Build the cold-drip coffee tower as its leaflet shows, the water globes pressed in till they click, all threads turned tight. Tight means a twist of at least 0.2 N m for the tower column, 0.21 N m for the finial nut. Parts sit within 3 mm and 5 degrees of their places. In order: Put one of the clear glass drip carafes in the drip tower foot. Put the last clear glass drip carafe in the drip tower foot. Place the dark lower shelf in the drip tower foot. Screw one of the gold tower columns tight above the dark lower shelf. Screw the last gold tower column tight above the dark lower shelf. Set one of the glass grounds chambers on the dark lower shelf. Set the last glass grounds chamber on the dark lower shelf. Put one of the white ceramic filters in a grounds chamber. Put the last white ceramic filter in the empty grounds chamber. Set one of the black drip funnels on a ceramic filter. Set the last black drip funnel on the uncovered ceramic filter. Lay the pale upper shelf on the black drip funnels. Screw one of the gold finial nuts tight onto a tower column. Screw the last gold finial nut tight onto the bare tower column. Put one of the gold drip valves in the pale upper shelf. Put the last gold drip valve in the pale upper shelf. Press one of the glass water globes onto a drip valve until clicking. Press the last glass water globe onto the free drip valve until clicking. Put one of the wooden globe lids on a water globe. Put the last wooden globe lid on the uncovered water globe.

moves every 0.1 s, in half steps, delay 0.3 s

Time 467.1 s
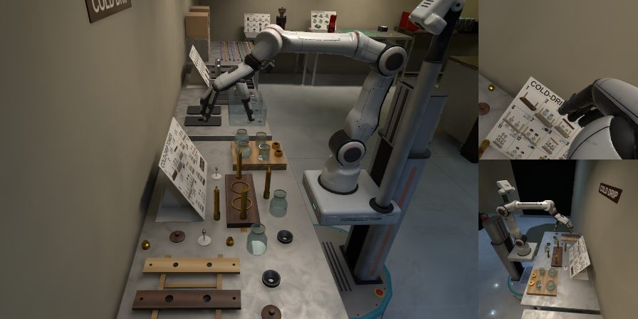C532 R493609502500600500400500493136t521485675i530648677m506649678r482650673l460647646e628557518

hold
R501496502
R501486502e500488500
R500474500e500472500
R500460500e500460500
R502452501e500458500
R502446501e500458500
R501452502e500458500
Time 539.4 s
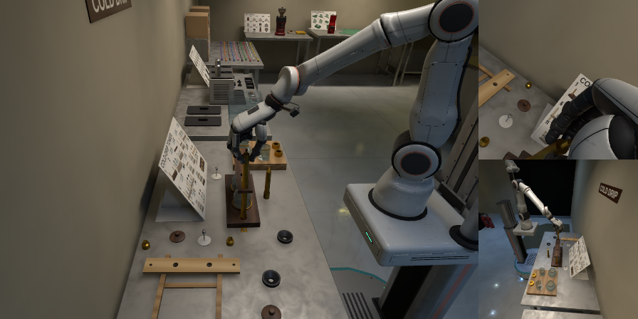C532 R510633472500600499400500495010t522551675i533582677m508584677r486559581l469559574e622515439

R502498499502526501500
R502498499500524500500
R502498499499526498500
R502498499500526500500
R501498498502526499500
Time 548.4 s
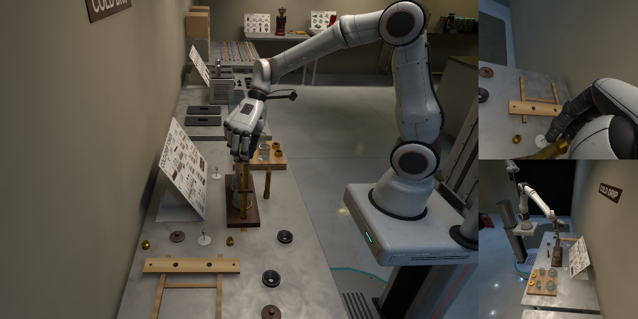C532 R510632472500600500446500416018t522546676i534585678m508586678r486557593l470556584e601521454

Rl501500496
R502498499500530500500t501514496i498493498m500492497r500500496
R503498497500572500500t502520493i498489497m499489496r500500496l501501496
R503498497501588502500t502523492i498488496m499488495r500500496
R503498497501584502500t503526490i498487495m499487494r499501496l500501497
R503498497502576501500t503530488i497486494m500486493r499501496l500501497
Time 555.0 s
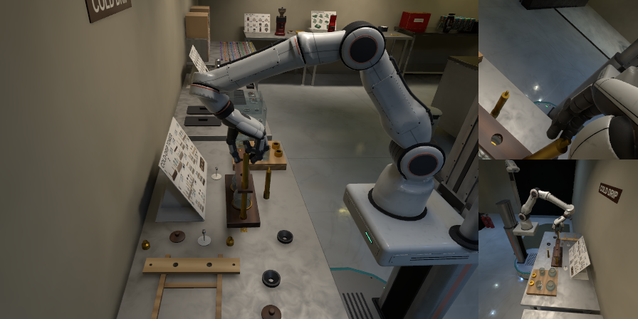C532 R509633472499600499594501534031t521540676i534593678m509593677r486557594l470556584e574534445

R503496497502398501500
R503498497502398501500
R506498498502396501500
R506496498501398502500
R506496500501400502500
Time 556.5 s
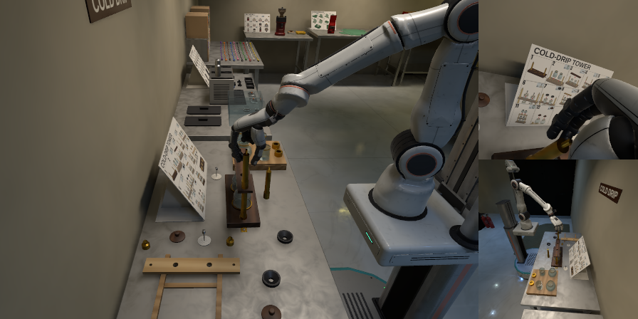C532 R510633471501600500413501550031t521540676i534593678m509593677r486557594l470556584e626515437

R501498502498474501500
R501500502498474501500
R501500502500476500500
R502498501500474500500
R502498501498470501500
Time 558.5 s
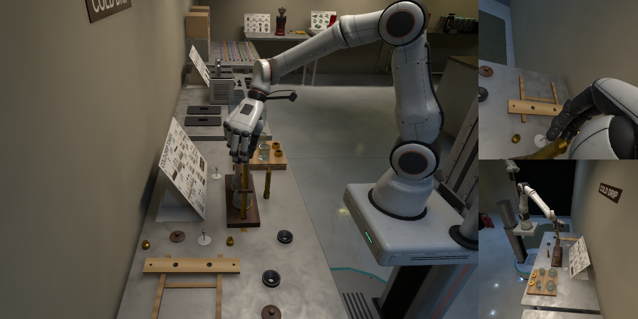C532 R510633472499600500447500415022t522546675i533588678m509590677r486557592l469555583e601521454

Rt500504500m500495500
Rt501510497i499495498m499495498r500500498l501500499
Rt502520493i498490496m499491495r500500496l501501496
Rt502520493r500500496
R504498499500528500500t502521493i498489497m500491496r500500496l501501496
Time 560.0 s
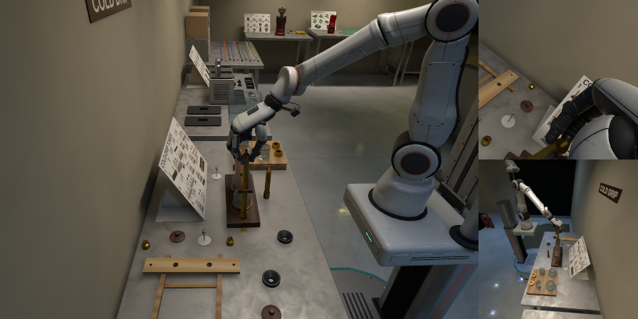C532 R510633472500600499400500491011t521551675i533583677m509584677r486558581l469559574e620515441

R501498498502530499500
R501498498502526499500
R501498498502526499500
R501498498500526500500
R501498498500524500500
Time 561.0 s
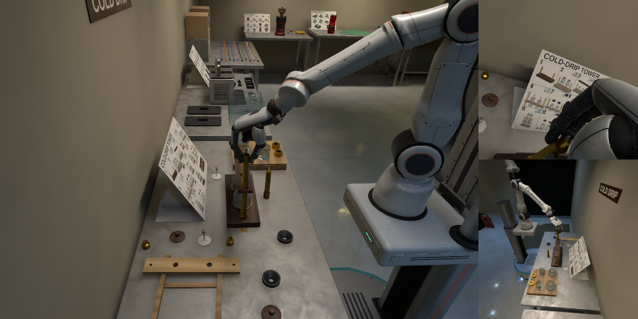C532 R510633471500600500410500543011t521551675i533583678m509584677r486560579l469559572e627515437

R499498498502542499500
R499498498500544500500
R499498498499548498500
R499498498501568498500
R498498499501588498500
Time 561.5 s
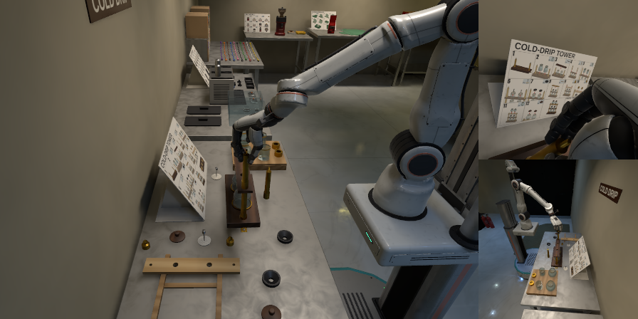C532 R510633471499600500429500571011t521551675i533583678m509584677r486560579l469559572e625515437

R498498499499598498500
R498498499499602498500
R498498501499602498500
R498498501498604499500
R498498501498604499500
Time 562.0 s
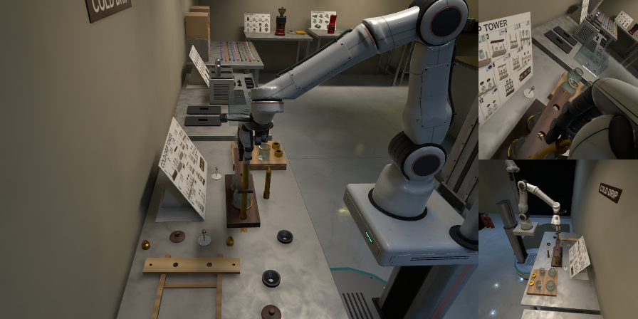C532 R510633471499600500496500600011t521551675i533583678m509584677r486560579l469559572e609517437

R499498502498602499500
R501498502498602499500
R501498502498602499500
R501498502496604501500
R503498503496604501500
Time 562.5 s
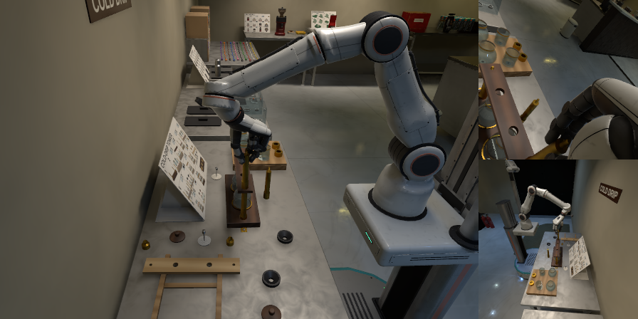C532 R509633472499600501580500561011t521551675i533583678m509584677r486560579l469559572e583527439

R503498503496604501500
R502498501496602501500t505530488i497483493r499501500
R504498501497602503500
R504498501499596502500t504523492i498487495m499489495r500501500
R504498501499560502500t501508498i499496499m500496499r501500500
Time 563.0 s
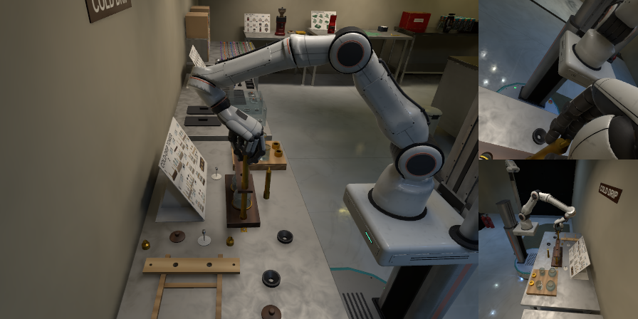C532 R509633472501600501595500469011t521551675i533583678m509584677r486560579l469559572e570538451

Rt500499500i500501500m500501500
R502498499i499502500m500501500
Rt501499500i499503500m500502500
Rt501498500i499503500m500502500
Rt501494500i500506500m500506500r499499502l500499502
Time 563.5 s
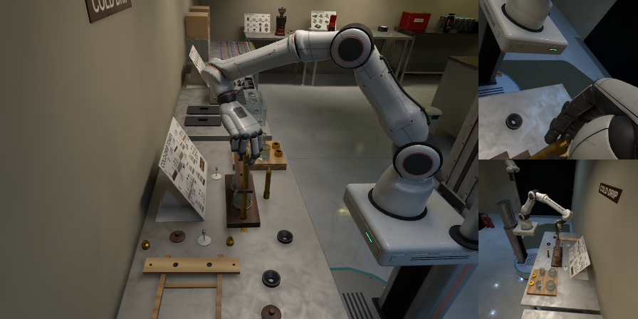C532 R509633473501600501564500423014t520549676i534583678m509586677r487560580l469559572e574536458

Rt501493500i500507500m500506500r499498506
Rm500504500r499498505l501497507
Rt500497501i500502501r500498509l501498504
Rr500499507l501497505
Rr500499506l501498504
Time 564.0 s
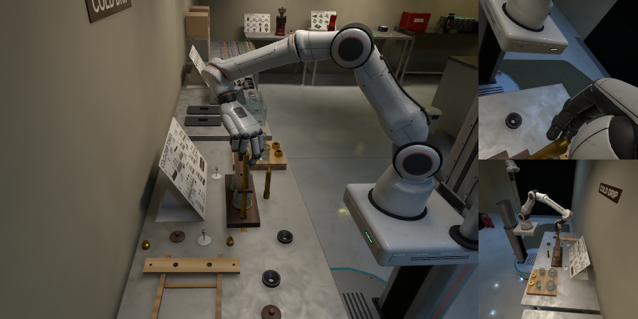C532 R509633473500600500564500423027t521543676i533591678m509592677r486559583l469558574e574536458

Rl501498504
Rr500500503l501500503
hold
R502498499500494500500l500501502
R502498499500456500500
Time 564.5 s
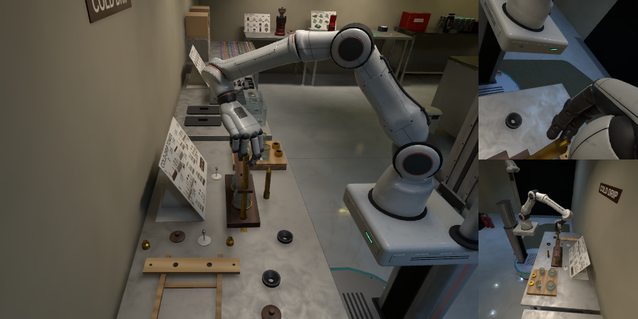C532 R509633473500600500564500423030t521541677i533592679m509592677r486557592l470554582e575536458

R501498498500414500500
R498500494500396500500
R498500494502392499500
R501498496504390499500
R501498498503392497500
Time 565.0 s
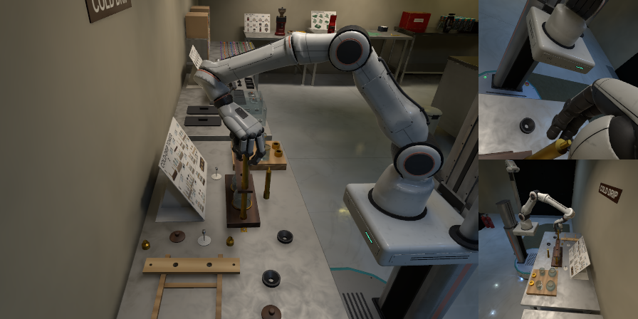C532 R509633473499600499590501456030t521541677i533592679m509592677r486557594l470555584e572537455

R501498498503392497500
R501498498504392499500
R503496495504392501500
R505496496502392501500
R505496496502392499500
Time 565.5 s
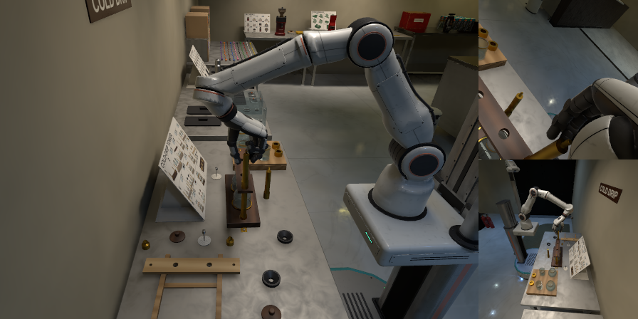C532 R509633472500600499585501553030t521541677i533592679m509592677r486557594l470555584e577531442

R503496497502392501500
R504496499502394501500
R506498500501398502500
R506498500501406502500
R506496498501414504500
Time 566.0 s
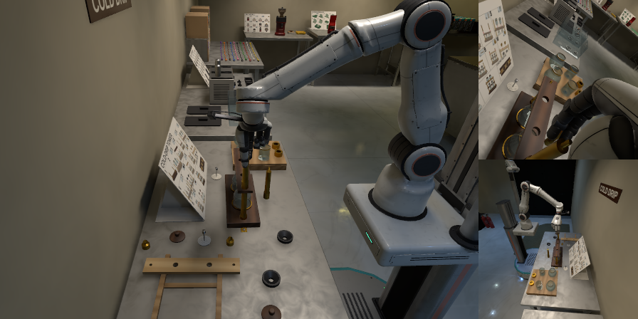C532 R509633471501600500499500600030t521541677i533592679m509592677r486557594l470555584e601519437

R506496498499426504500
R504498501499448502500
R502498501499466502500
R502498501499474502500
R502496501501474502500
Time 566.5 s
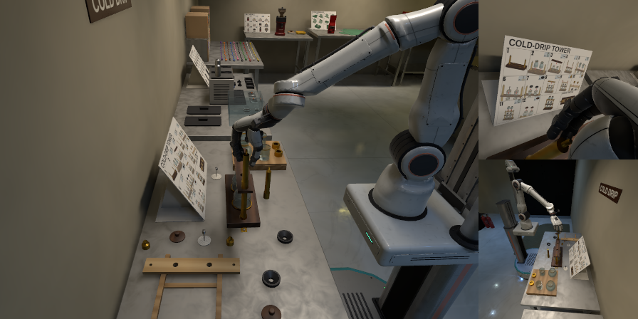C532 R510633471501600500428501569030t521541677i533592679m509592677r486557594l470555584e623515437

R502498501501474502500
R501500502499474502500
R501500502498474501500
R502498501500474500500
R502498501500474500500
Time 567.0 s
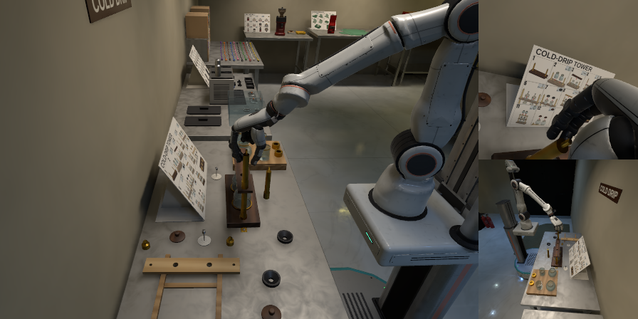C532 R510633471501600500412500548030t521541677i533592679m509592677r486557594l470555584e626515437

R502498501498476501500
R501498502498476501500
R501500502500474500500
R502500499500474500500
R502500499498476501500
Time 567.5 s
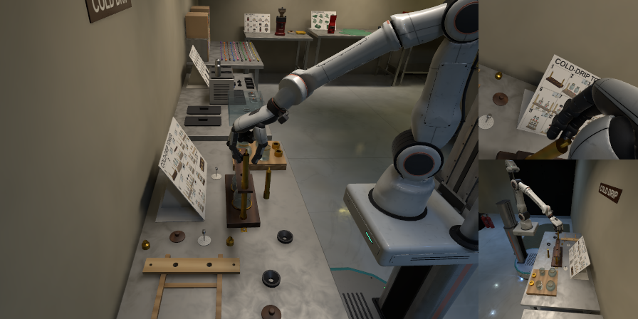C532 R510633471501600500403500526030t521541677i533592679m509592677r486557594l470555584e626515437

R501498502498476501500
R501498502498474501500
R502500501500466500500
R501500502500454500500
R501498502498448501500
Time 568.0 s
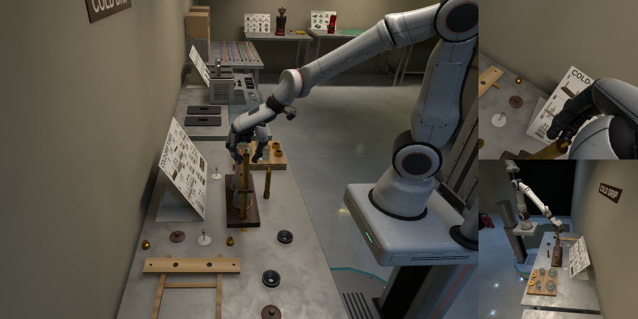C532 R510633472501600500400501502030t521541677i533592679m509592677r486557594l470555584e624515438

R501500502498446501500
R501500502500434500500
R501500504499418498500
R501502504499408498500
R501502504499400496500t500499500
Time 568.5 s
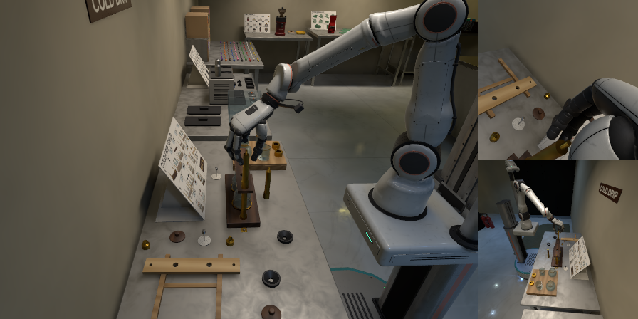C532 R510633472500600501409500458030t521541677i533592679m509592677r486557594l470555584e616516444

R501502502499394496500t500501500i500498499
R499502502498392494500t500505499i500496499m499499500r500500498l501500499
R499502502498412494500t500505500i500494500m500496501r500500499l500500501
R501502502500456494500t500504500
Rt500503500i500496500m500495500r500500501l500500501
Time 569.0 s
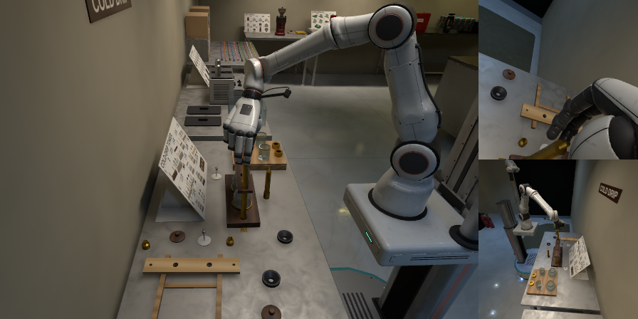C532 R510632472497600501479500402029t521541677i533591678m509592677r486557594l470555584e596523456

Rt500503501i500497500m500494500
Rt500503501
Rt501506498i500495498m500497498r500500499l501500499
R502500499500500500500t500502499i500499499m500498499r499500500l501500500
Rr499500500
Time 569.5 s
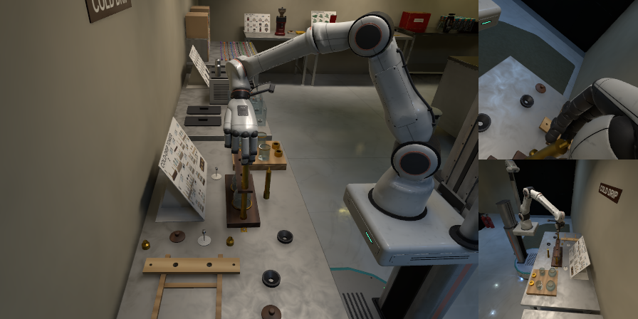C532 R510633473500600500508500400017t521547677i533585678m509586678r486557594l470555585e586529460

R502498501500518500500t500511497i499496499m499495498r500500499l500500499
R504498499500554500500t502524492i498489496m499489495r501500496l500500497
R506498498501582502500t504536486i497483494m499483492l501501496
R506496498501594502500r500500496l501501496
R505496496501596502500t507533487r500500496l501501496
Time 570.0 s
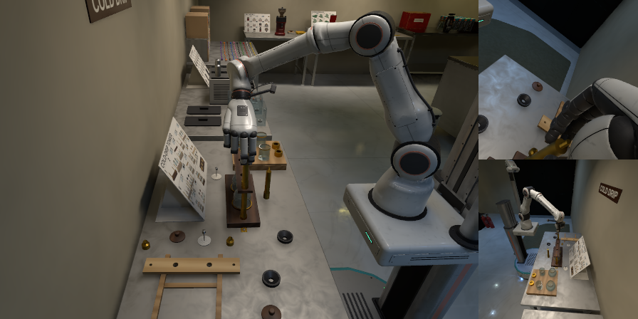C532 R509633473501600500498500400013t521550676i534584678m509584678r486557593l470555584e586529460

R503496497501596504500r500500496
R503496497501592504500t510533487r500501496l501501497
R503496497501584504500t512533487m498482492r500501496l500501497
R501496498503578503500
R500494500503564503500t517533487i497489496r499501496l500501497
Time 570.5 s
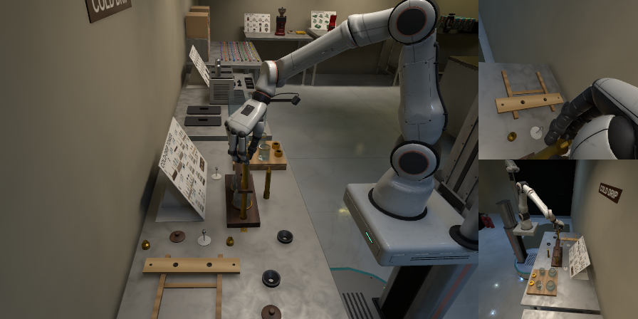C532 R510633472502600499423501437010t515552675i534580677m509585678r486557586l470556578e605519451

R500494500503548503500
R501494502502540501500t521532487m500480491r499501497l500501498
R501494502504540501500t523532487r500502498l500501498
R501494502504536501500
R501494502502522501500t525531487m499478489r500502499
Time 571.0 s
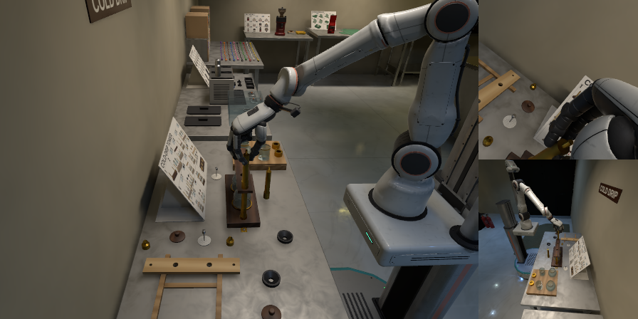C532 R511634471501600499400501490007t510554674i534577676m508586678r486558581l470558574e620515441

hold
Rt527532487i497491496r499502499
Rt528532487m497477489
R501494504502506499500
R501494504502514499500
R501496504500524500500t529532486i496490495
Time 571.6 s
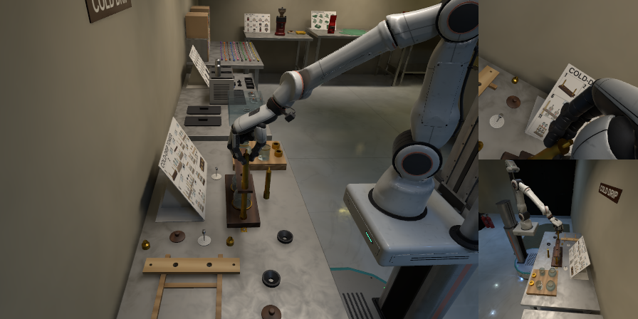C532 R510634471500600500400500510006t510554674i534577676m510587678r486561579l469559572e624515438

R501496504500528500500
R499496504502528499500
R502496506502528499500t505521490i497489495m501476488
R507496502499528498500t490520491i498487495m501483492
R509498502499528498500
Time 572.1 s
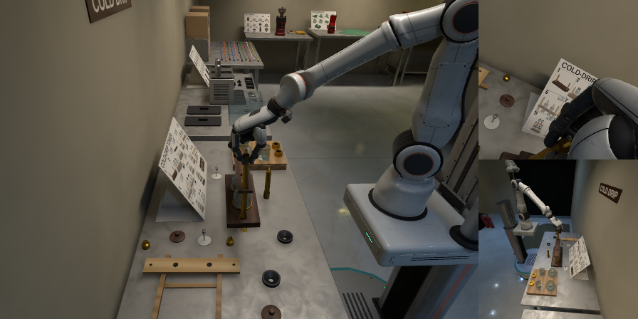C532 R510634470500600499403500523001t532560673i533576676m507587678r485561579l469559572e626515437

R508498500501528498500
R509498502501530498500i498486495m499483492
R509498502501530498500t491520491
R509498502501526498500
R509500502501516498500t491521491i498486495m498481491
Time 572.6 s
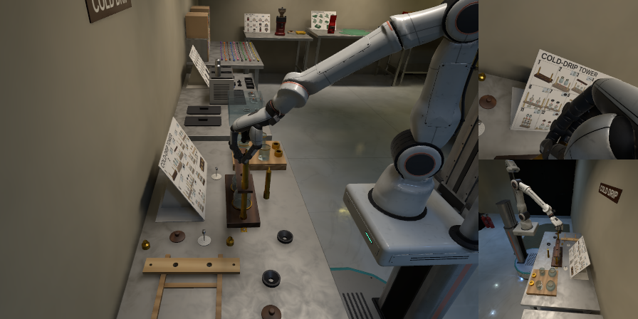C532 R509633471499600499412500547000t535565672i532579676m509584678r485561579l469559572e626515437

hold
R511500503
Rt492522490i498485494
Rt495520491i498486494
Rt493509496i499492497m500487494r500499502l501499502
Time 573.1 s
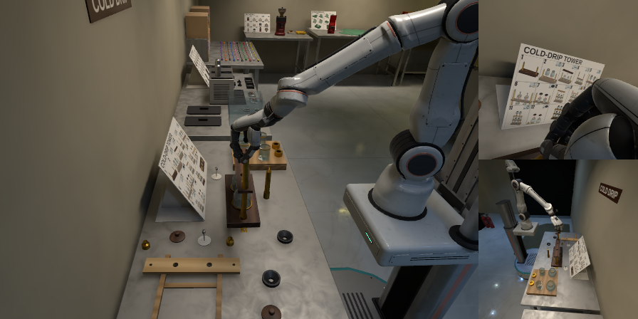C532 R509633471499600500421500561000t534564672i533579677m509584679r485561579l469559572e625515437

Rt490491502i500504500m500499498r501495507l501498505
Rt488479504i501511501m500506499r500498509l501497511
Rt487478504i500511501m500506499r500498507l501498507
Rt486479504m500505500r500500504l500499503
Rt494491501r500500503l500500503
Rt499499500m500501500r500500503
R502498499500500500500t501500500i500502500m500501500r500500503
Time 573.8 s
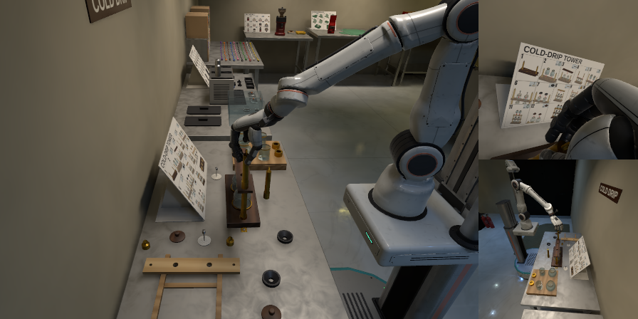C532 R510633471500600500421500562020t525548676i534588678m509589678r486558588l470556581e625515437

R502486499t501498500i500505500m500504500r500500503
R502474499i500504500r500499502
R501464502
R501460502
R504454505500498500500
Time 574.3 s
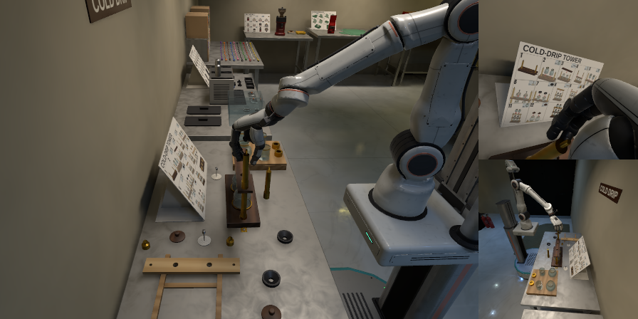C532 R510632471500600500421500562031t521540677i533592678m509593678r486558592l469556584e626515437

R509454510500494500500t501501500m500499500
R517462524499488498500
R524480533499480498500
R523496537500476500500
R523506537500474500500
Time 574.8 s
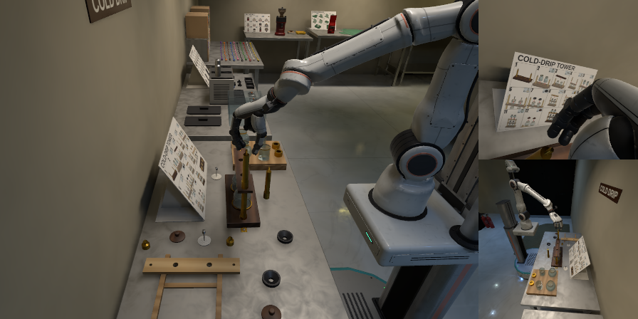C532 R511621472500600500420499560036t521538677i533595678m509595678r486557594l469556584e633515435

R523510537500474500500
R522512533500474500500
R521514531500474500500
R521518530500474500500
R519518530500474500500
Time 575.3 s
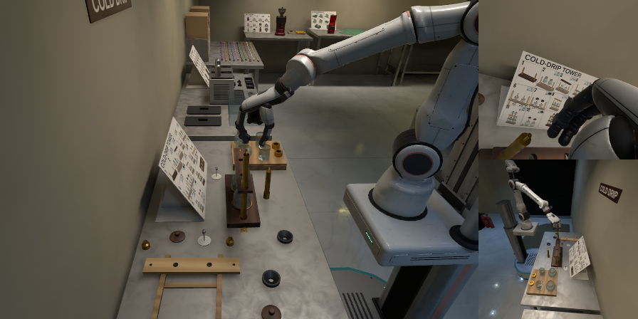C532 R517620482500600500409500541035t522539677i533595678m509595678r486557593l469556584e635515433

R520520534500472500500
R523524537500468500500
R525526537500466500500
R523528537500464500500
R523530537502464499500
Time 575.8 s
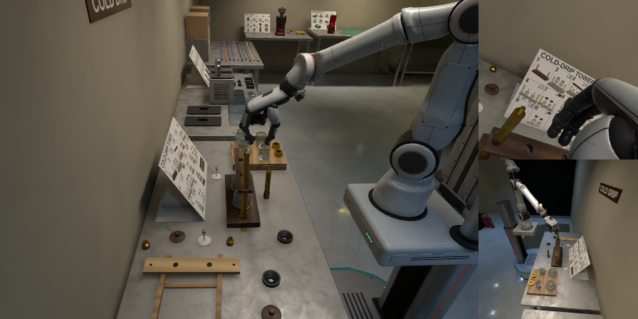C532 R522625490500600500402500517035t522539677i533595678m509595678r486557593l469556584e630515435

R522532535500466500500
R522534533500466500500
R521536531500466500500
R519538530499464498500
R518540528499464498500
